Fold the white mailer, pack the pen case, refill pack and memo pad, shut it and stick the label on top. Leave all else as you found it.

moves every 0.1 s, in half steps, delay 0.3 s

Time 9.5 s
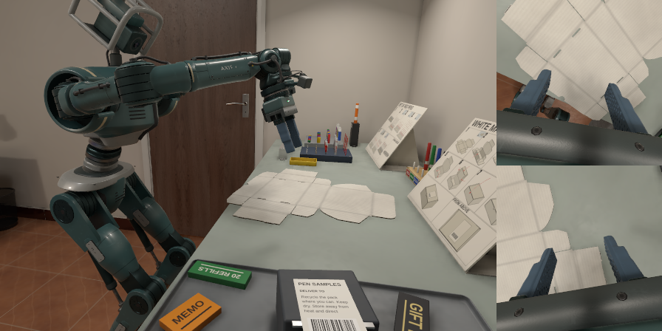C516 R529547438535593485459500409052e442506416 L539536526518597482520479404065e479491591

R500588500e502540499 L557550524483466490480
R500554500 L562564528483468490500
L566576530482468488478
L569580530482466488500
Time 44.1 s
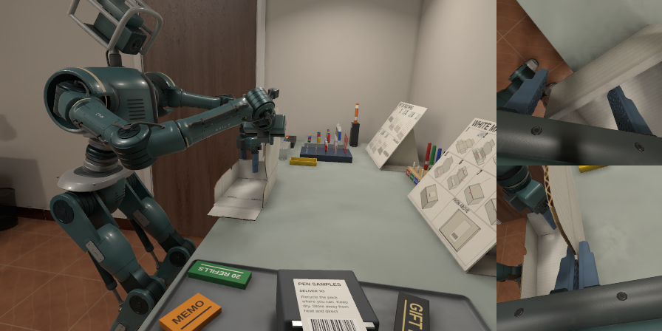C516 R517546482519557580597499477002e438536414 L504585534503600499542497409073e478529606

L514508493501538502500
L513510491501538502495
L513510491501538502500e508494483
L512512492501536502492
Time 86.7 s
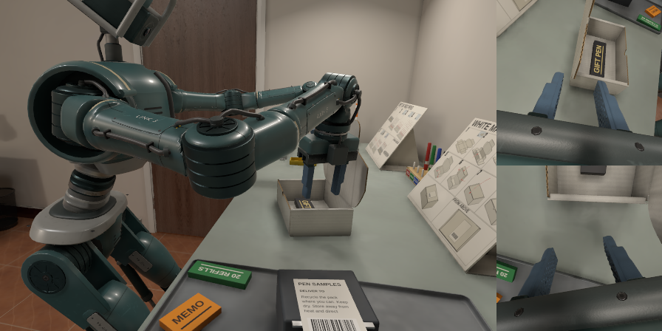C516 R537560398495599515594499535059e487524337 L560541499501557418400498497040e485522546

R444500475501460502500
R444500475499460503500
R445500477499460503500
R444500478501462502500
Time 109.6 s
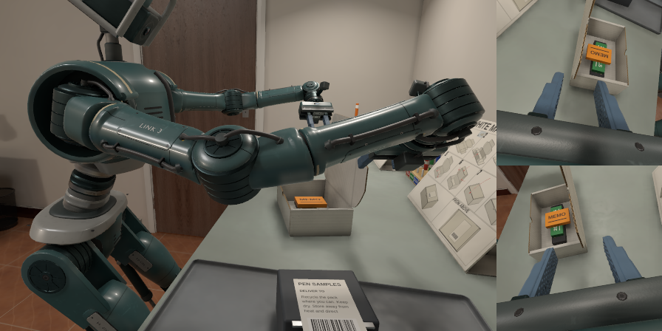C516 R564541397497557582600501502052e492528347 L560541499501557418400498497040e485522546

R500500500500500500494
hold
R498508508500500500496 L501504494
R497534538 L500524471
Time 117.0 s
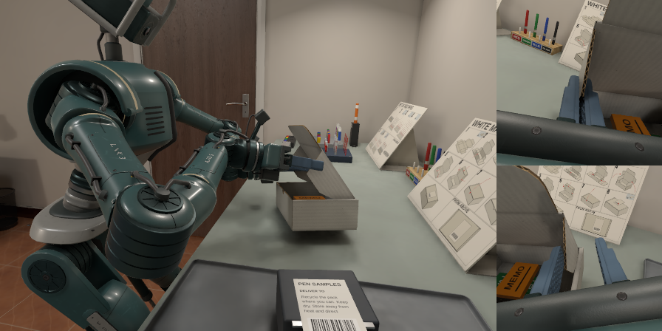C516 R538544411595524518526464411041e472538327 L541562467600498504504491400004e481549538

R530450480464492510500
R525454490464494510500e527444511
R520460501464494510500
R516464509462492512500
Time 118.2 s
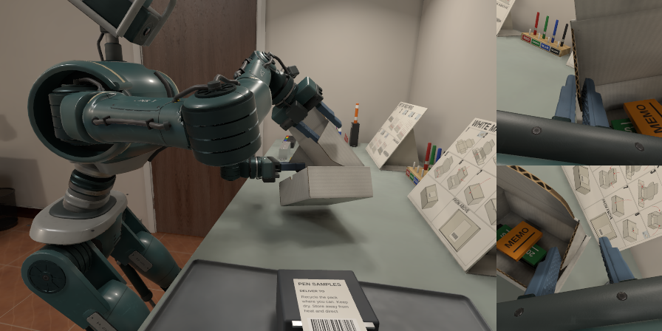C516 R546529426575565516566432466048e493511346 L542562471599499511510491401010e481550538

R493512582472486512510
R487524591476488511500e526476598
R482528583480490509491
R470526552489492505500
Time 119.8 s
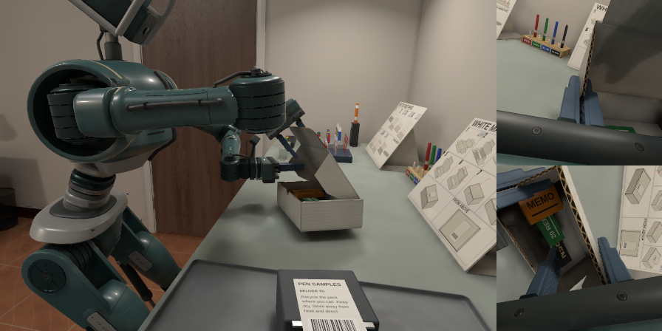C516 R537546450562579503579438503046e503510373 L542562471600497509509493401003e481549539

hold
R500500500 L503506505502496503510
R490494500 L504506502502496503509
R483486500 L502504496501498502515
R487486499 L499500491
L492500491
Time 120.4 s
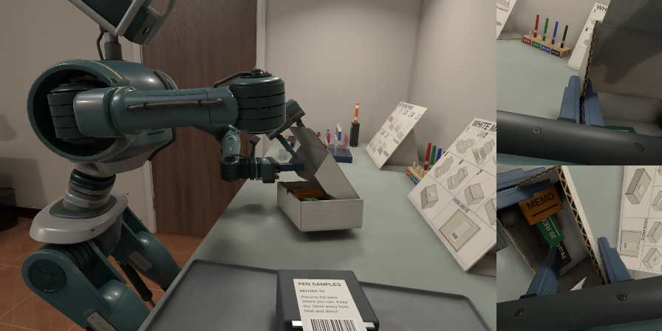C516 R537547450562579503579438503046e503510373 L542563471599497510510493401007e481549539

L457498493e501506494
L421496494501502502500e494510499
L423496501503508505500e488502518
L452500511510516510500
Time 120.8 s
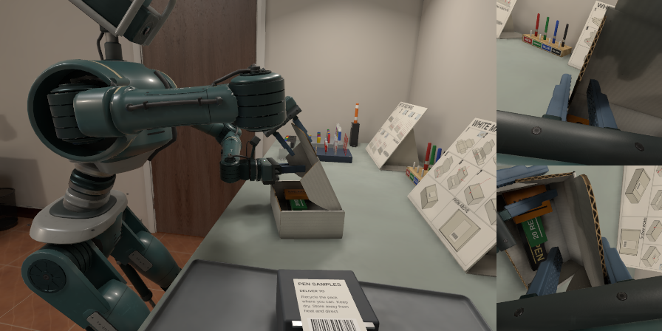C516 R535544450562579503579438503046e502509373 L541563470599498511511494401022e481551537

L480502521513522513500
L495504525516526516500
L501504526517530518500
L501504526517530518500
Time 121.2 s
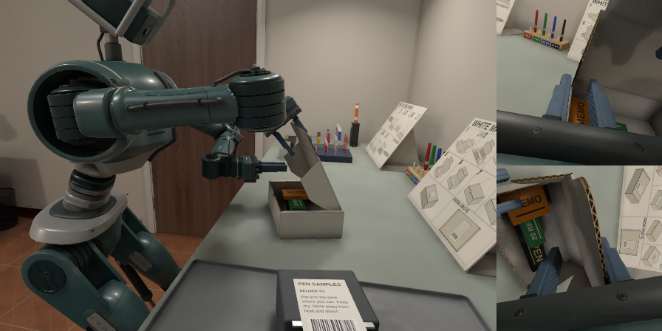C516 R535544450562579503579438503046e502509373 L527563471600503502502499400022e478548545

L501504526516530516500
L501504523516528516500
L503504525517530518500e447434551
L501504523517530518500
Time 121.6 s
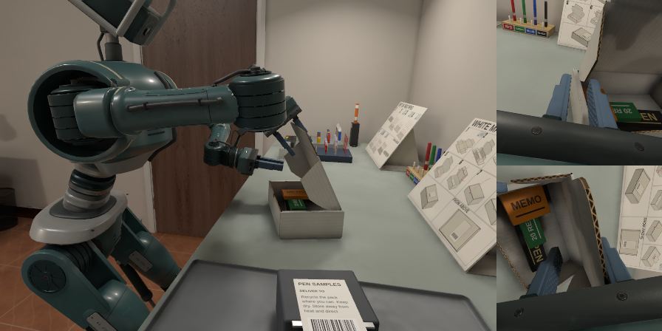C516 R535544450562579503579438503046e502509373 L527564476597517483481510402022e468535560

L504504524517530518500
L505506518517530518500
L511506509517530518500
L516506499517530518500
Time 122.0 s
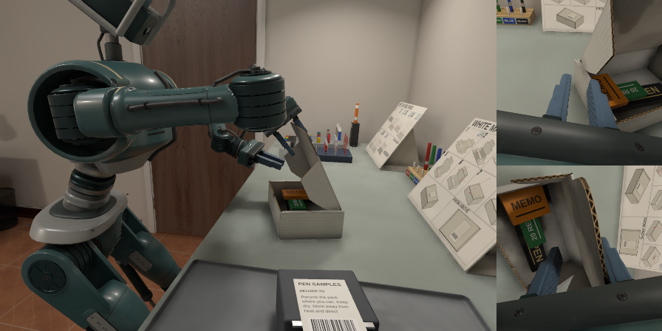C516 R535544450562579503579438503046e502509373 L528565482588532465459518411022e457523569

L520506494517530518500
L520506494517530518500
L521506495517528518500
L518506495517528518500e543410461
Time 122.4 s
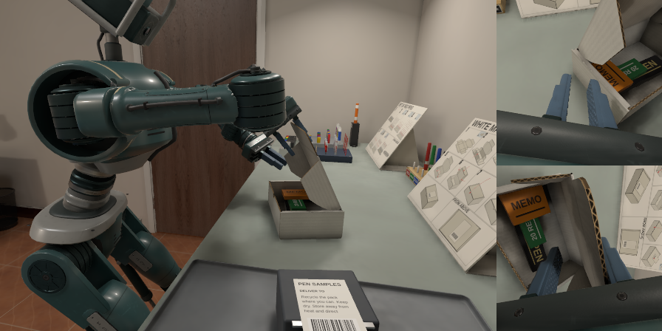C516 R535544450562579503579438503046e502509373 L531566483574547452438521425022e456514570

L517504496512522514500e538416457
L512502499508514509500e529434461
L507504500507510507500e522452468
L508502502507508507500e518468473
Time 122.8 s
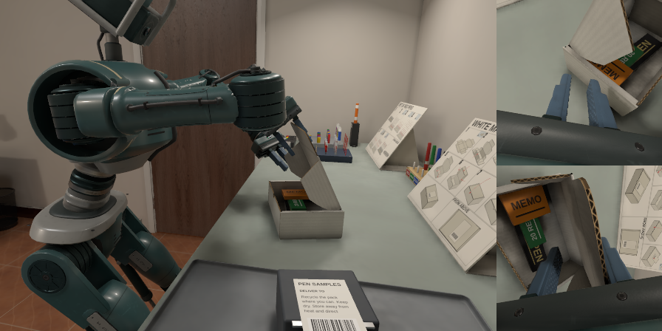C516 R535544450562579503579438503046e502509373 L535567482556562445421520442022e464496563

L510502500507510507500e513486484
L512504497508514509500e509524503
L514506493511520512500e512558514
L517506496515526514500e519560506
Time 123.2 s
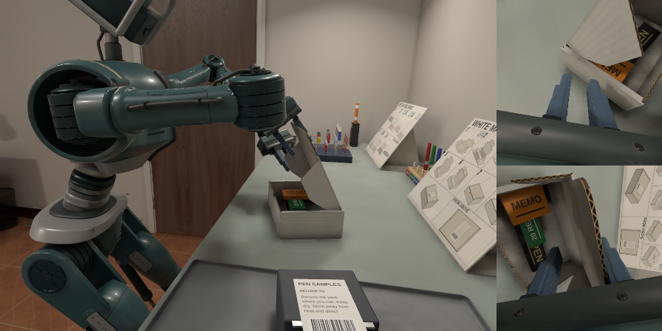C516 R535544450562579503579438503046e502509373 L537567482549567445416519449022e468489558

L518506498516528516500
L519506492516530516503
L518508488517530518500
L517510486517530518506
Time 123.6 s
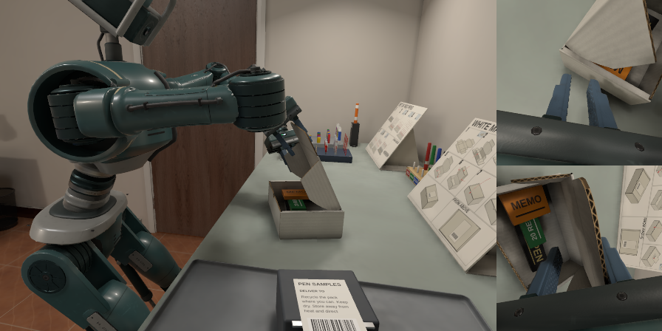C516 R535544450562579503579438503046e502509373 L540568481533576444408514465022e472499558

L516510484517530518500
L513508487515524514500
L507504493507512507500
hold
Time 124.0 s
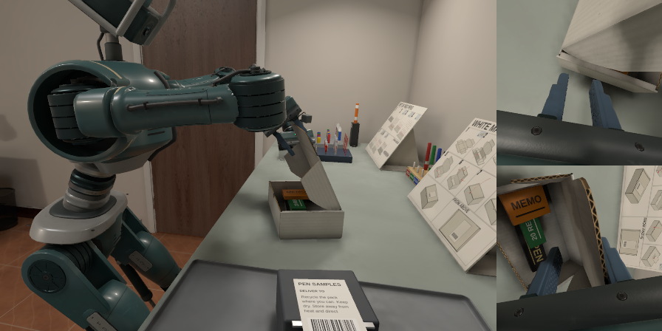C516 R535544450562579503579438503046e502509373 L544570479510586449401504487028e482502548

hold
hold
hold
L485506489
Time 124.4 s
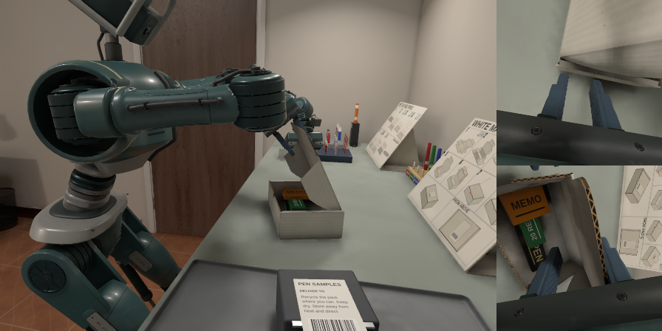C516 R535544450562579503579438503046e502509373 L545571477502588453400500496028e485503545

L470512477500502500500e495492503
L465516473e497488499
L470516477e501492497
L484520484e502504499
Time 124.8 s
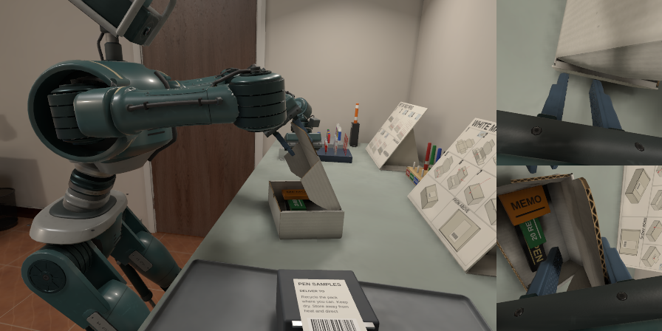C516 R535544450562579503579438503046e502509373 L542572475502588453400500496028e485502545

L495522489
L498520494
hold
hold
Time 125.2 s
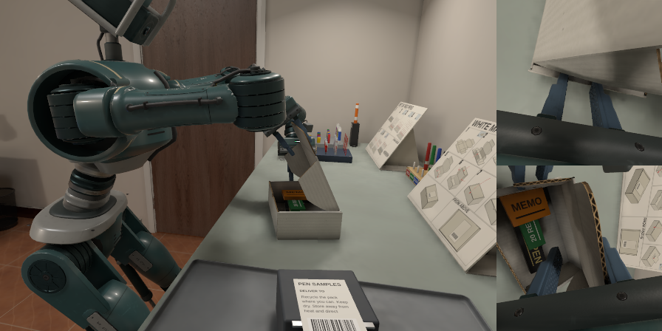C516 R535544450562579503579438503046e502509373 L538575472502588453400500496028e485502545

R492510503
R482518505
R476520507
R476520507
R476522507
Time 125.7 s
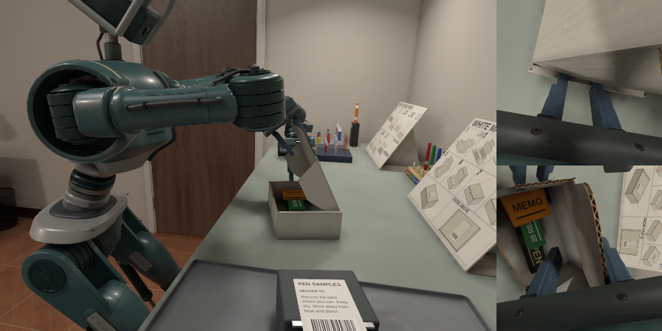C516 R533545450562579503579438503046e503510374 L538575472502588452400500496028e485502545

R475526510498500501497e502502513
R477534513 L499520498
R491532511498500501497
R495532506
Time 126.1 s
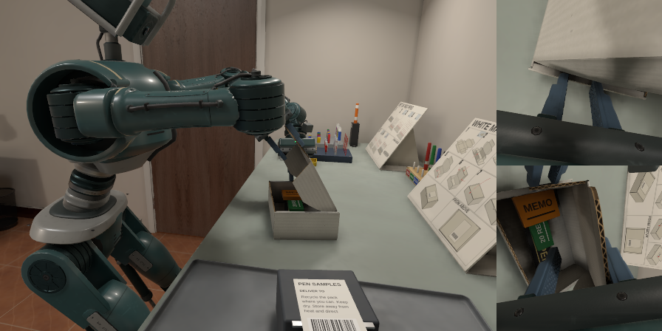C516 R529548451563578503578437501049e503511375 L538575471502588452400500497028e485502544

R499532506
R499532503
R498532501499500503496
R504534499
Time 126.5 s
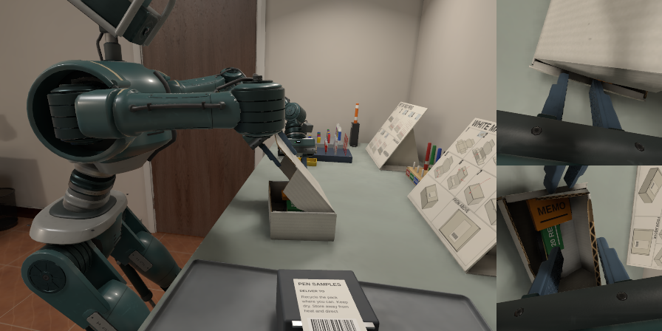C516 R526555453562578502578438503043e503514377 L538575471502588452400500497028e485502545

R510538500
R509540499
R504542499499498503497
R497540499
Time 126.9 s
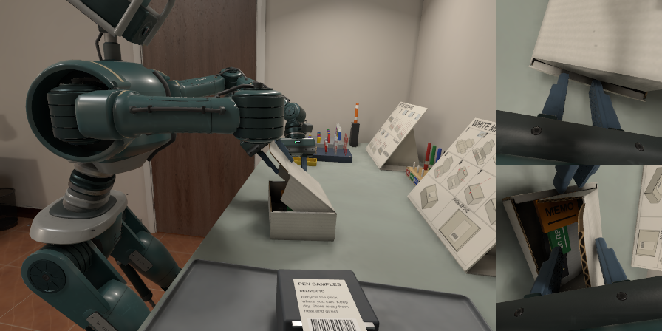C516 R525559453563578502578437502040e503516378 L538575471502588452400500496028e485502544

R496538501
R500524500
R502512499
hold
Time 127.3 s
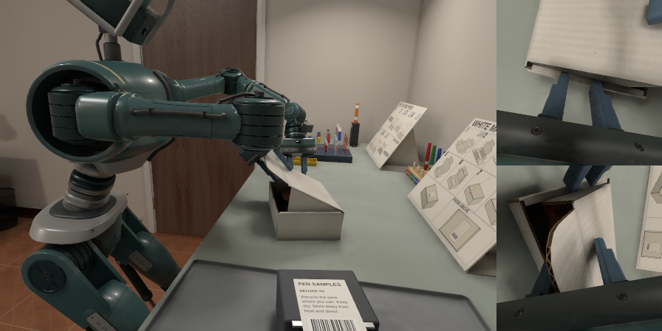C516 R524566453563577503577437503038e503520378 L538575471502588452400500496028e485502545

R504508499
R502506499
R492490498
R480472499499500506505
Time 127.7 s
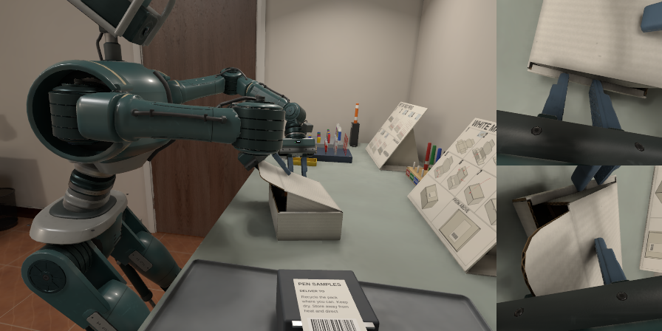C516 R523568453563577503577437503039e503521378 L538575471502588452400500496028e485502545

R473460499
R470454499499500503508e502470506
R472454498500500500500e501456504
R471452500e498440508
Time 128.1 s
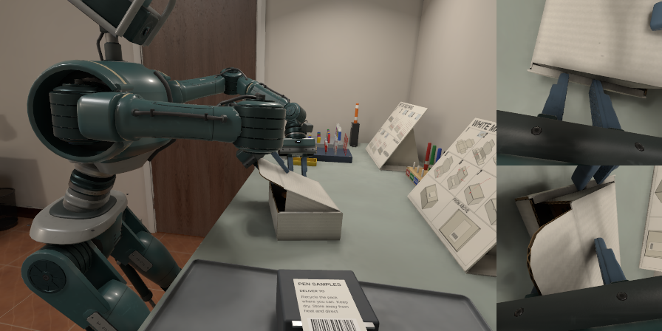C516 R520564453562579502578438503037e503518379 L538575471502588452400500496028e485502545

R468450500e494426509
R466446499e488416508
R466442499e486418507
R468448500e485432506
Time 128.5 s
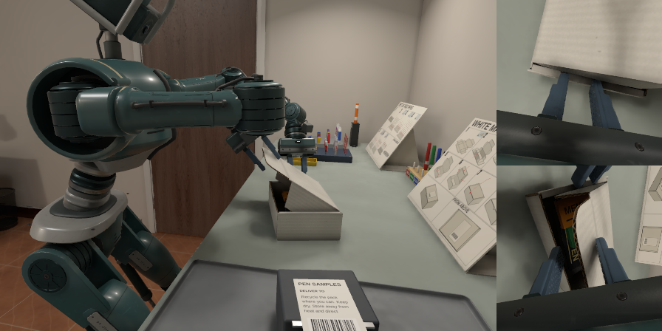C516 R513554453562578503578438503046e503506380 L538575471502588452400500496028e485502545

R480468499e488458503
Re496484501
hold
hold
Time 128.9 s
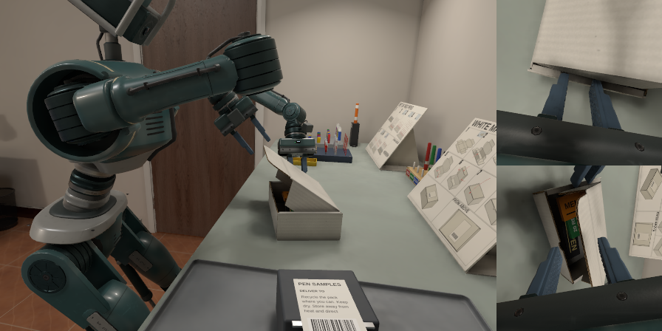C516 R506542453562578502578438503046e500492381 L538575471502588452400500496028e485502545

hold
hold
R503502501
R504502502
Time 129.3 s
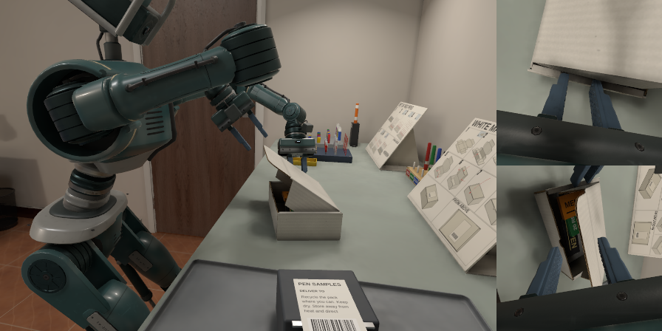C516 R506542452562579502578438503046e500492382 L538575471502588452400500496028e485502544

hold
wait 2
R525514469501504502500
R545524442501506502500
R554526451500504500500
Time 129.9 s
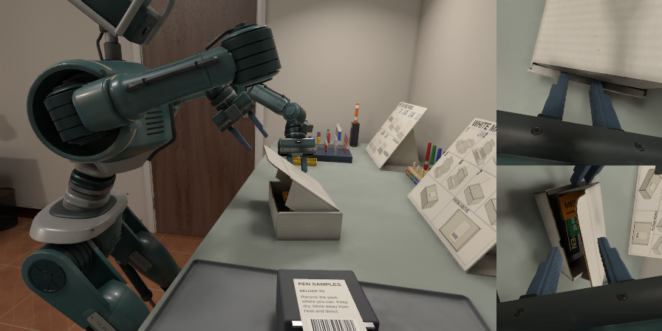C516 R506542453562579502578438503046e500492382 L538575471502588452400500496028e485502544

R551520482
R542498501
R534476501
R532466500
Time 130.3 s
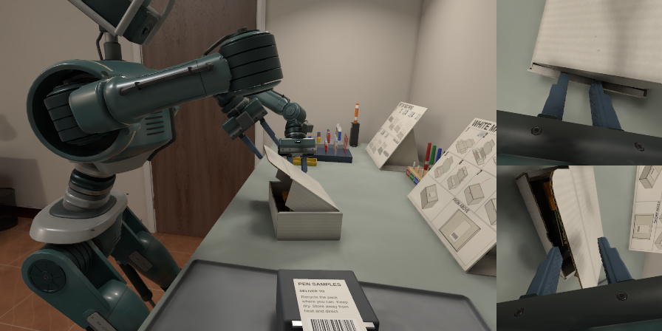C516 R516546444562579501579438501046e500496371 L538575471502588452400500496028e485502545

R532466500
R534468501
R536470500
R536470500
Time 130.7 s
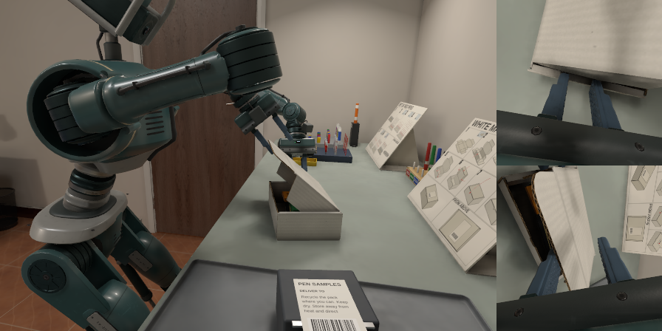C516 R523540445562579501579438501046e499494370 L538575471502588452400500496028e485502545

R536472500
R524484500
hold
hold
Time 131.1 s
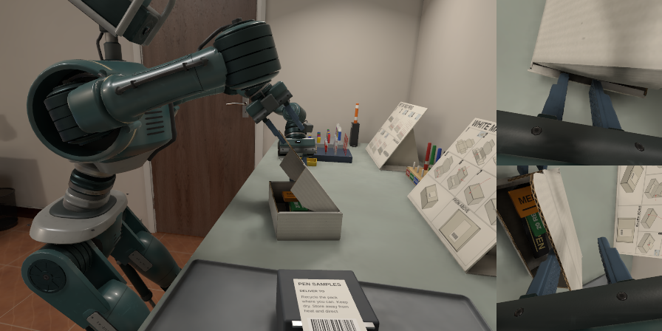C516 R530534445562579501579438501046e498492369 L538575471502588452400500496028e485502545

hold
hold
hold
R500502500
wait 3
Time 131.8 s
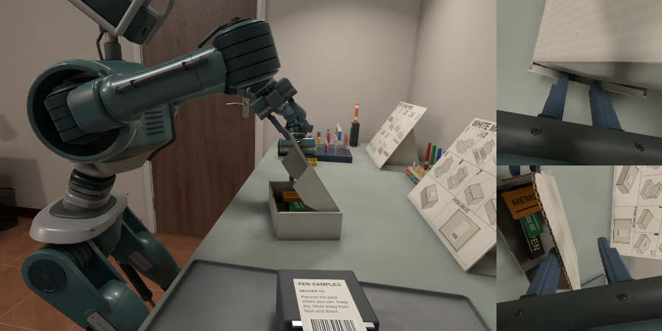C516 R531533445562579501579438501046e498492369 L538575471502588452400500496028e485502545

L501496504503504501500
L502476511502504499500
L502466513496492491500
L496472515488480486500
L494480516484474484500
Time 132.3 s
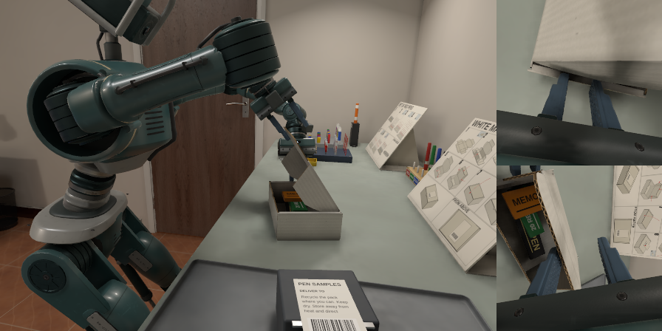C516 R531534445562579501579438501046e498492369 L538574472500588452400499498028e485501545

L494484516483470482500e454486543
L494484516483470482500e453490542
L491484516483470482500e453504542
L492488513483472482500e457516539
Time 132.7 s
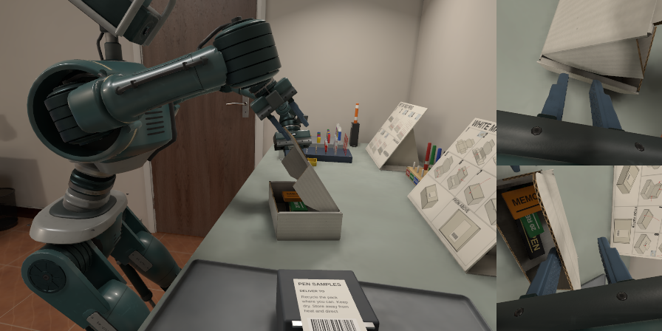C516 R531533445562579501579438501046e498492369 L538568475517583446402509483028e476499554

L491492508481472484500e462520533
L489494505483472485500e465530531
L487494502483474485500e465548531
L489494502484472484500e469560526
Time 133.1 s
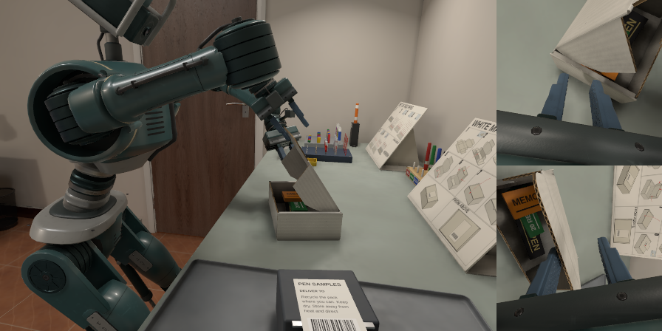C516 R531533445562579501579438501046e498492369 L536565478540572443410518460028e466501562

L491496504484470484500e470568523
Re500500500 L492494503483470482500e471566518
L491494504483470482500e475560513
L491492504480470482500e480554506
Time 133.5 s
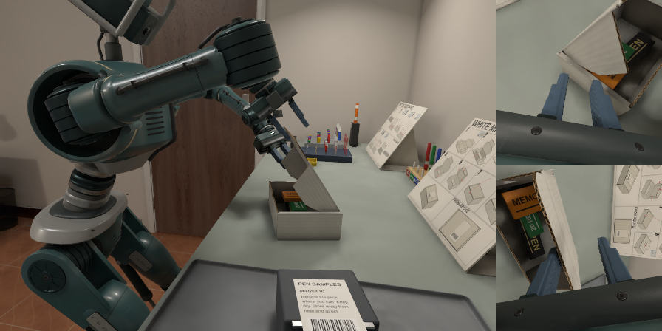C516 R531533445562579501579438501046e498492369 L533564478559559445423522440028e460513568

L491492504480470482500
L491494504483470482500
L491492501483470482503
L491492501482470481500
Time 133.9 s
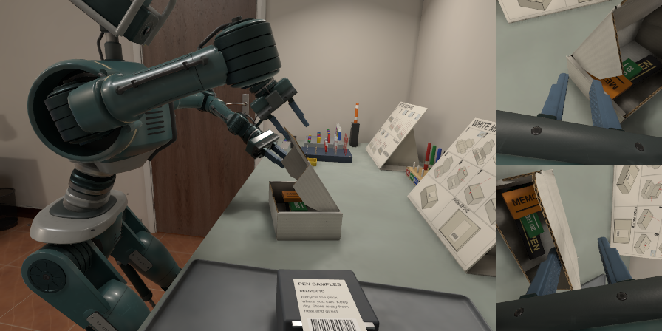C516 R531533445562579501579438501046e498492369 L531563479577544453441521422028e455525570

L491494504482470481500
L486494500483470482500
L479494497483472482500
L471498493483472482500e524558461
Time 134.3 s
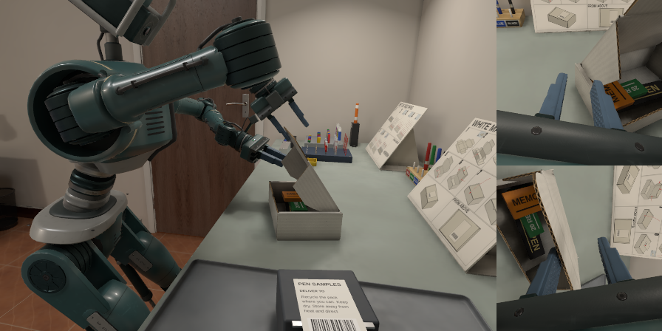C516 R531533445562579501579438501046e498492369 L529561480591527467462517409031e457535567

L464500490483470482500e528566452
L460500488483470482500e525572444
L459500487483470482500
L471500462488478486500
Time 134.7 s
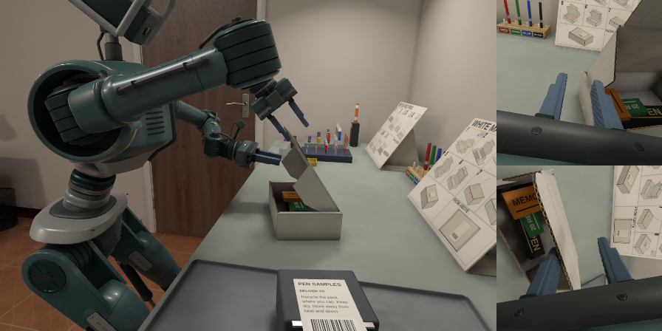C516 R531533445562579501579438501046e498492369 L524560479598512485484508402031e461547559

L488500433493488493497
L528500445498494497497e539528432
L566500476500498500496e534490475
L582500500e524474500
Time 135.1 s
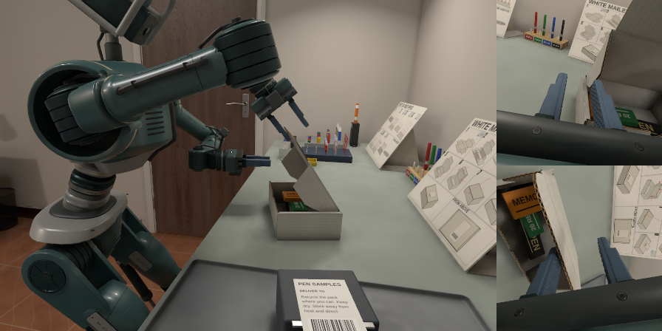C516 R531533445562579501579438501046e498492369 L517560472600500502502499400031e467563543

L575500504e516478506
L548500503e509486503
hold
L503500501
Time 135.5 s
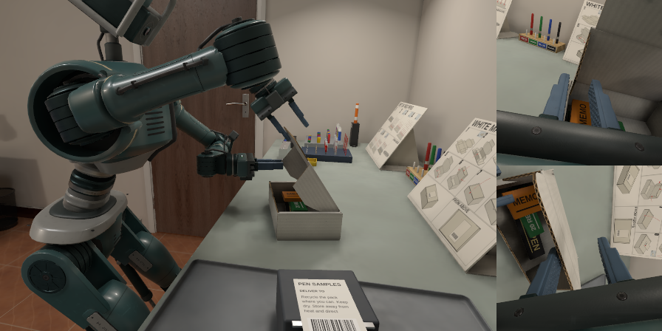C516 R531533445562579501579438501046e498492369 L527560467600500504504498400026e472561540

L500500500500500500474
hold
hold
hold
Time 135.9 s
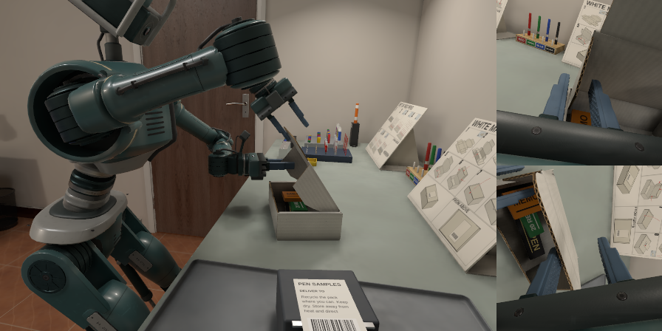C516 R531533445562579501579438501046e498492369 L534560468600500504504498400026e473559540

hold
hold
hold
hold
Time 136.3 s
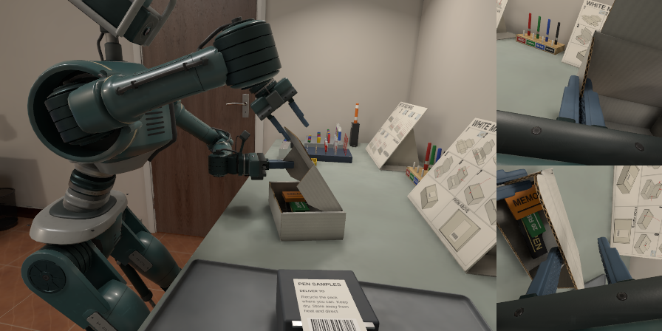C516 R531533445562579501579438501046e498492369 L534560468600500504504498400003e473559540

R476470500e491474501
R460442501
R491436504
R535456505
R549494505
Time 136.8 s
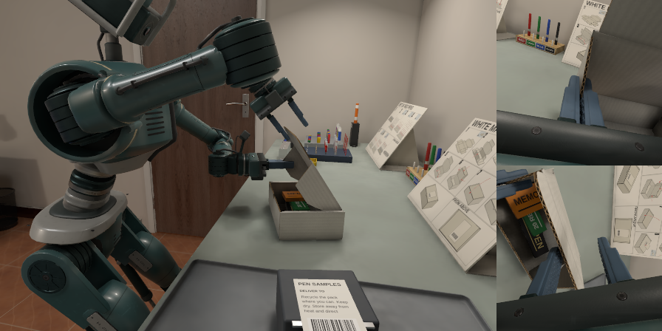C516 R528529444562579501579438501046e497488369 L534560468600500504504498400003e473559540

R541526503
R536542500
R533542499
R522528500
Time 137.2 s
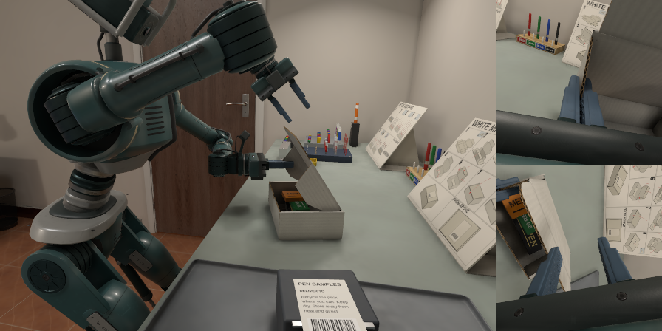C516 R533524446561579501579439501046e497488370 L534560468600500504504498400003e473559540

hold
hold
hold
hold
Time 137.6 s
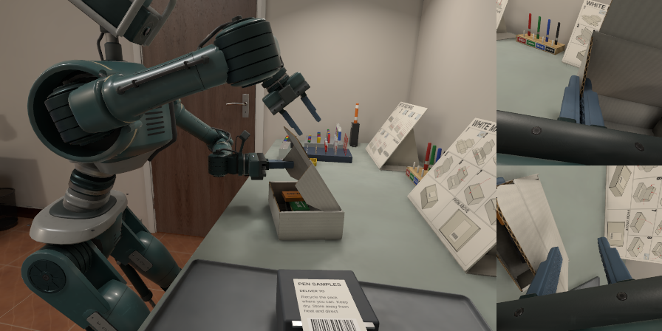C516 R539531446562579501579438501046e498492370 L534560468600500504504498400003e473559540

hold
R500498500
R500496500
hold
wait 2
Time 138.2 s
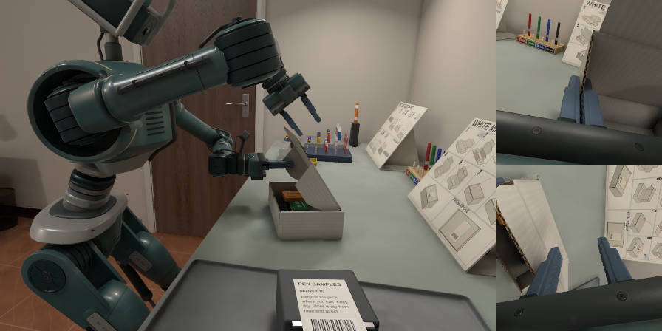C516 R539530446562579501579438501046e498492370 L534560468600500504504498400003e473559540

R482504498500498500500
R464508498500496500500
R462514497500496500500
R467522498
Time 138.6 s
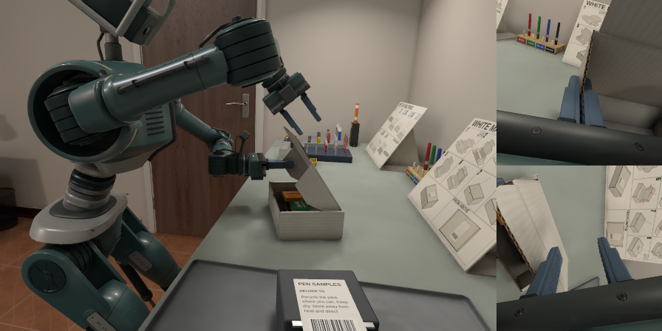C516 R537530445562579501579438501046e498492370 L534560468600500504504498400003e473559540

R470532499e501504497
R476538500
R484546499
R494550499
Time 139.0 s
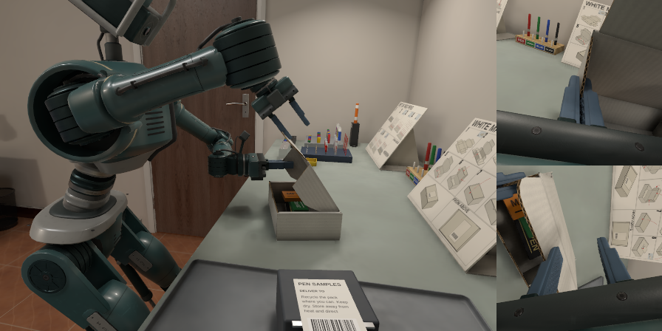C516 R530534445562578502578438502044e498492368 L533561467600499504504498400003e473559540

R504550499
R511546498
R509530499
hold
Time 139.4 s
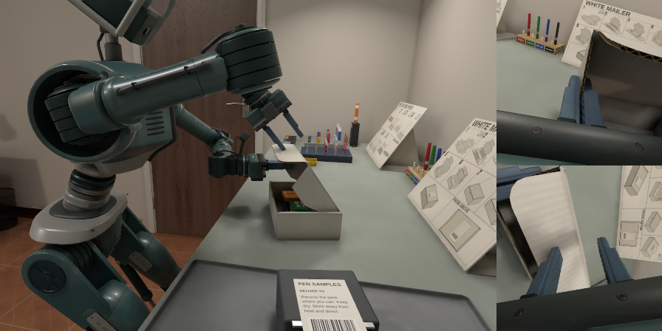C516 R528542445562578502578438502045e499496368 L534561468600500504504498400003e473559540

R492500498
R484492499 L501498502
R487492499
hold
